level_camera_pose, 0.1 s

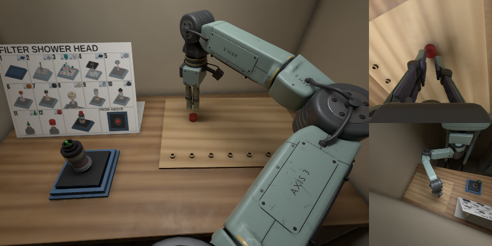R 34 380 502, 0 100 0, 37 0 93, 16. Base. Head -3 43. Camera 465, 0 69 73, 100 0 0
R508595375500600500537500593016 B500500500 E500500

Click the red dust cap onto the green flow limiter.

R508596375501600500537500593016
